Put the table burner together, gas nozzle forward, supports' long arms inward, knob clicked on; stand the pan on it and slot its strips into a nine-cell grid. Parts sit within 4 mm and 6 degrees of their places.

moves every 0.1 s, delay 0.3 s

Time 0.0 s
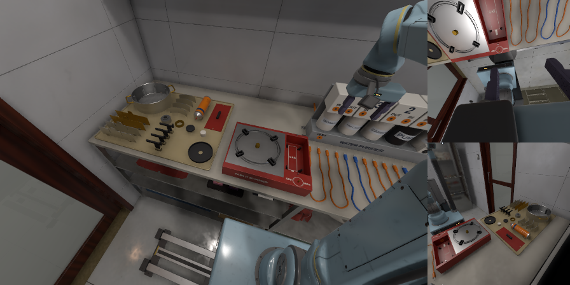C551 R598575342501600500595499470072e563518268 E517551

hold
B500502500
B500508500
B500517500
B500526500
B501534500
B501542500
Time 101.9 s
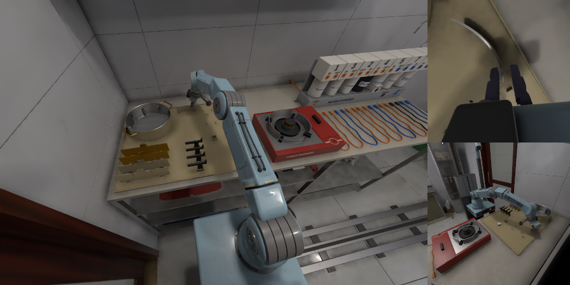C551 R471652450471594520523487596019e516587366 E488551

R500501500500501500481
hold
R500500500
hold
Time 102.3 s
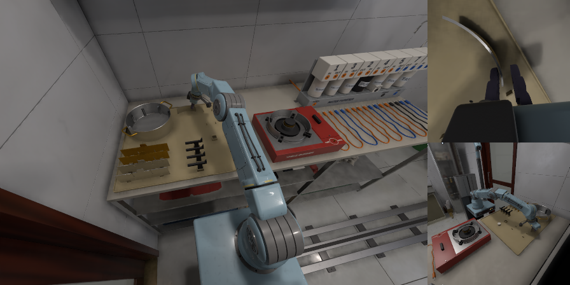C551 R471654451471594520523487596019e516589367 E488551

hold
hold
hold
hold
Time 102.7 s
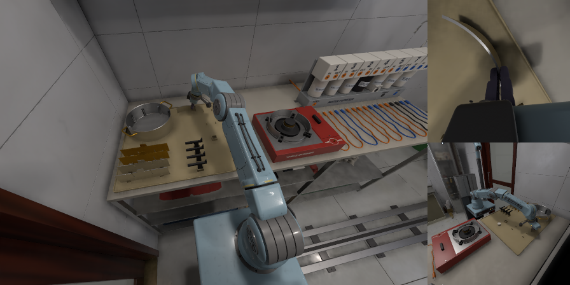C551 R471654451471594520524487596003e516589367 E488551

R500495500
R500489500
R500481500499504500500
R502476499497509500500
R505469497494514500500
R508464495493518499500
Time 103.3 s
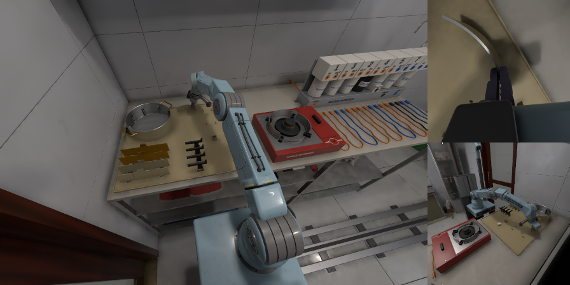C551 R471652451471594520524487596003e516588366 E488551

R512463493493520499500
R516466489493521499500
R522469486493521499500
R526473484494521499500
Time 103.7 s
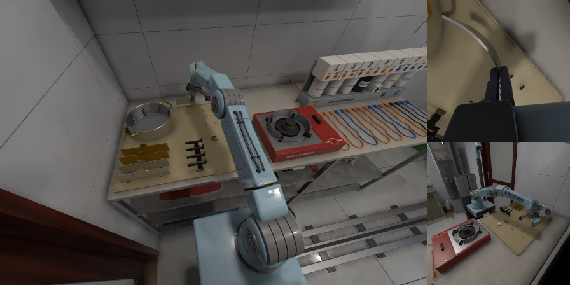C551 R473639449475595519542494590003e514582364 E488551

R529479482494521499500
R532483480494521499500
R533488479495520499500
R534491479495521498500
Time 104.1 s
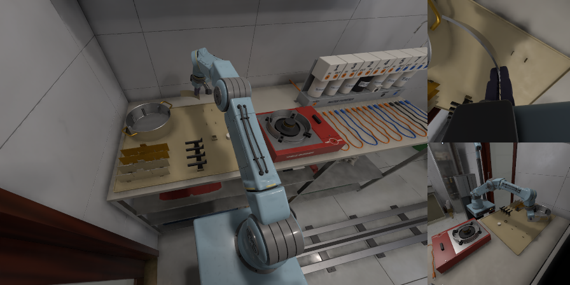C551 R482626444482597516569501573003e517569359 E488551

R534494478495521498500
R535497478496521498500
R535499478496521498500
R534499478496521498500
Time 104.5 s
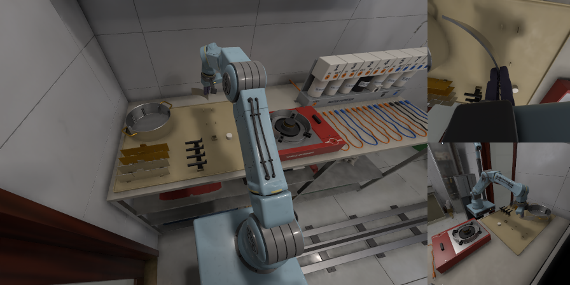C551 R496620435488598514588505547003e523554350 E488551

R534500478497521497500
R535500478497522497500
R534500479497521497500
R535500479498521497500
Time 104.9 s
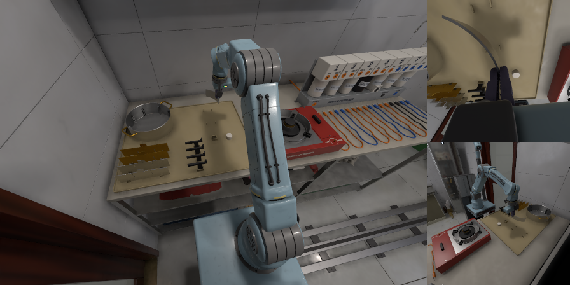C551 R511619425494599511599504516003e527545342 E488551

R535499478499521497500
R535499478499522497500
R534500478499522497500
R534500478499521497500
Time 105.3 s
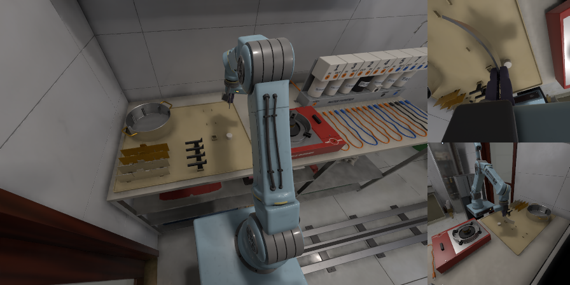C551 R526619415501600508599500484003e529538335 E488551

R535499478500521497500
R535500478500521496500
R534500478500521496500
R534500478500521496500
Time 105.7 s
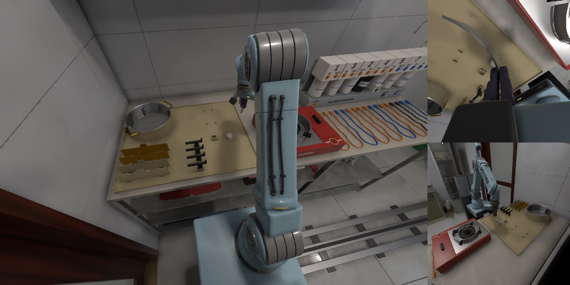C551 R541619405508600505588496453003e531533329 E488551

R535500479501521496500
R534500479502521496500
R534499478502521496500
R535499478502521496500
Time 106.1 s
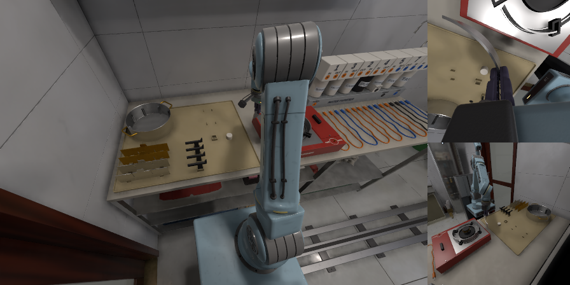C551 R556619395514599502568492427003e533530323 E488551

R535500479502521495500
R534501479503521495500
R534502478503521495500
R533506479503521495500
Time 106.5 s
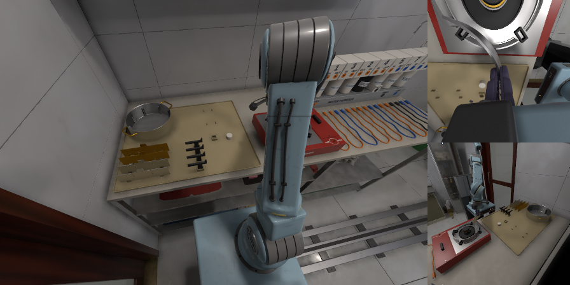C551 R571619386520598500541491409003e535527320 E488551

R529516482504521495500
R523524485504520495500
R514525491503516495500
R506521496503512496500
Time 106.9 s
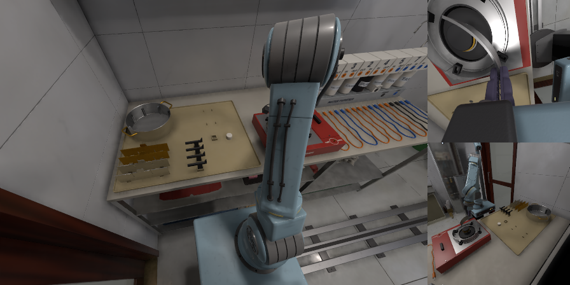C551 R586620376527596497509494401003e536527319 E488551

R502515499502506498500
R501509500501502500500
hold
hold
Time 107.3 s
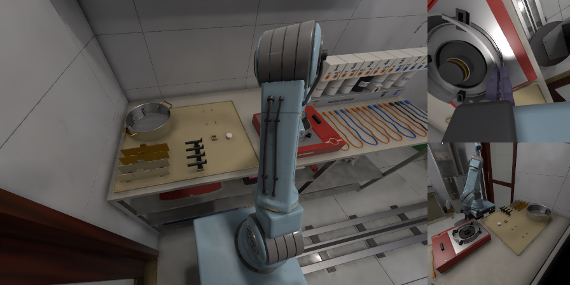C551 R593630371532594495484500401003e534531326 E488551

hold
hold
hold
hold
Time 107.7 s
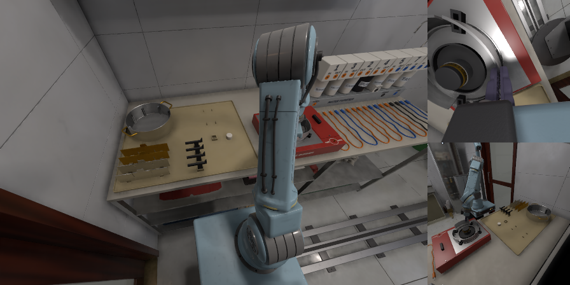C551 R593633372532595495482501402003e534532327 E488551

hold
R499503500499502501500
R498506501499503503500
R499507501
R500506500
R500508500
R500509500
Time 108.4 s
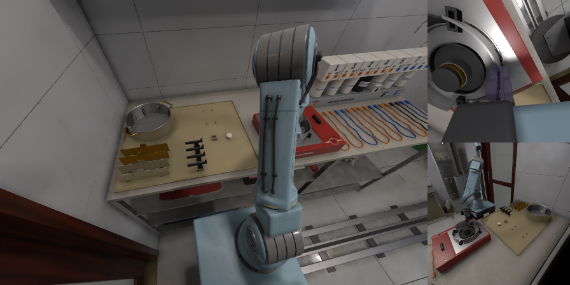C551 R593634372530595493479499402003e535533328 E488551

R500506500
hold
hold
R500501500500500500510
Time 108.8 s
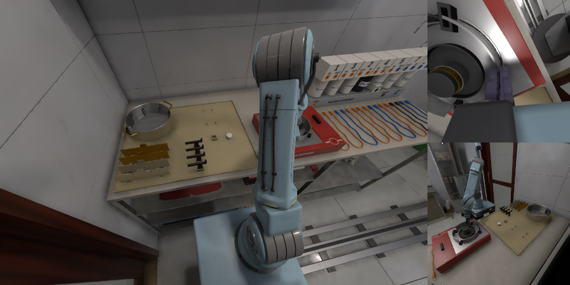C551 R593638372529595493480499402003e536534331 E488551

R500501500500500500508
hold
hold
R500499501
R501497503
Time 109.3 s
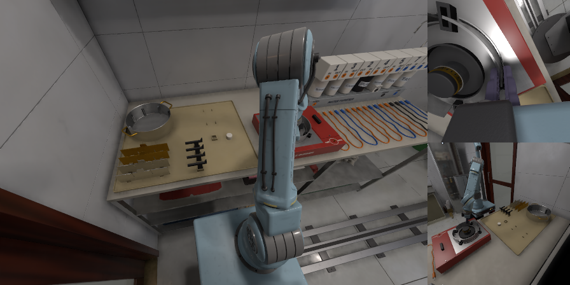C551 R593638372529595493480499402013e536534331 E488551

R501492504
R500484502
R495482499500499501509
R486486496
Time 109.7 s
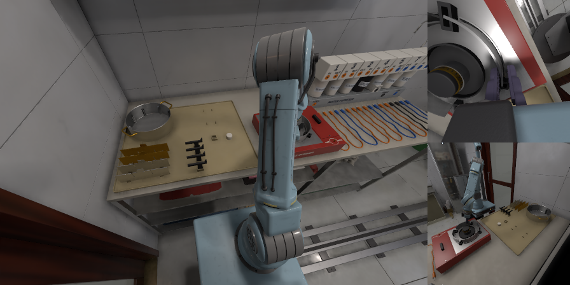C551 R593637372529595493480499402014e536534331 E488551

R474492493499498502500
R461495490499496503500
R453497488500495504500
R451498487500495504500
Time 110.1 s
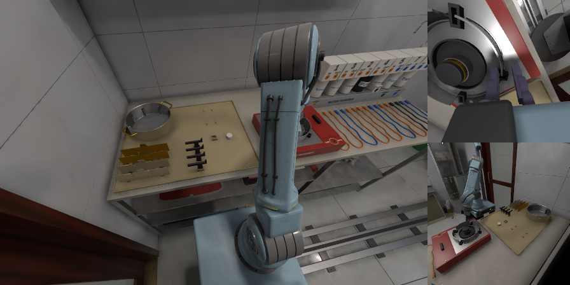C551 R590631372529596493480499402023e534531326 E488551

R450499487499495504500
R450500487499495505500
R451500487500495505500
R450500487500495504500
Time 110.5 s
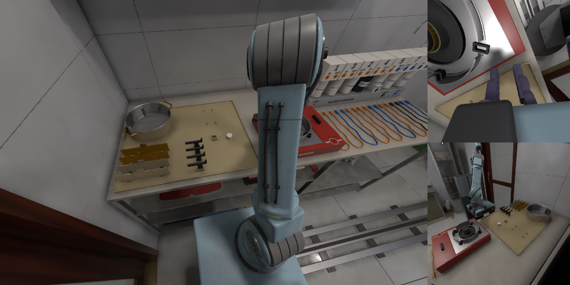C551 R571629368524597495487498401023e529526316 E488551

R450500487500494504500
R450500487500494504500
R450500486500495504500
R450500487500495505500
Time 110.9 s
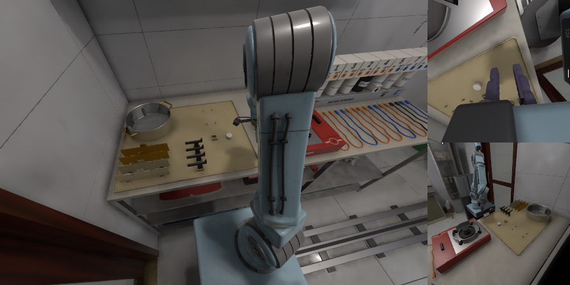C551 R549629362518598496495497400023e525523306 E488551

R451501488500495505500
R452502488500495504500
R450503487500494504500
R451505487500494504500
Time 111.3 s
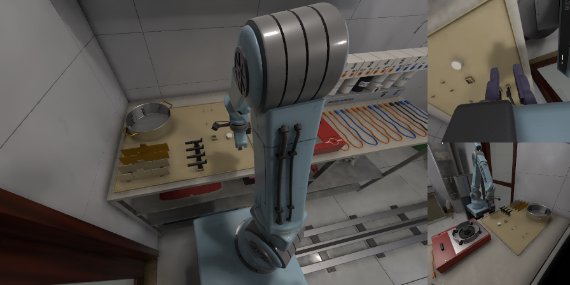C551 R527629357513599498503497400023e522521299 E488551

R452508487501495504500
R453513488501495504500
R460518490501495504500
R472523493500496504500
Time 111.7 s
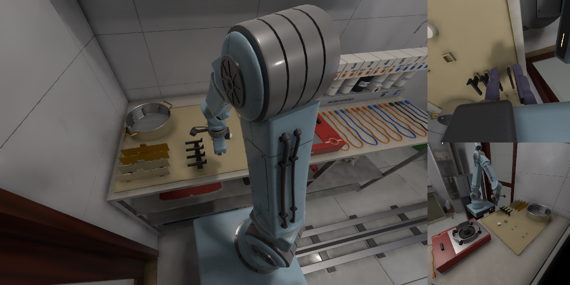C551 R505631351507600499512498401023e517521296 E488551

R485521496500497503500
R495514499
R499506500
hold
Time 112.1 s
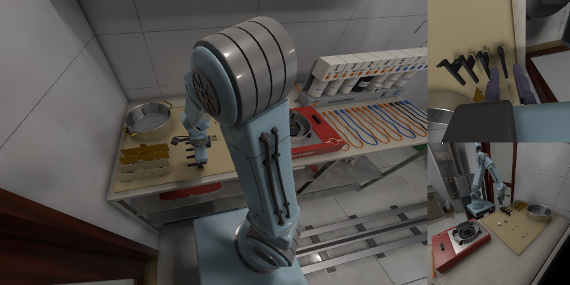C551 R488638347501600500518500402023e509524298 E488551

hold
hold
hold
hold
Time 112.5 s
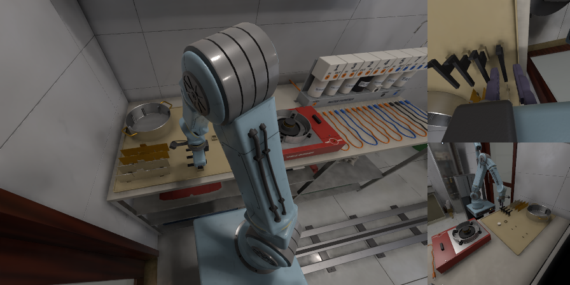C551 R487642347500600501520500402023e507526301 E488551

R499508501
R499515501
R499517500500500499500
R500514498
R500510498
R501506499
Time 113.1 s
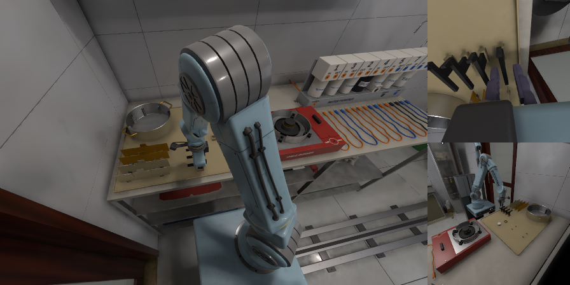C551 R487645347500600500520500402023e505527303 E488551

hold
hold
R499500500500500500477
hold
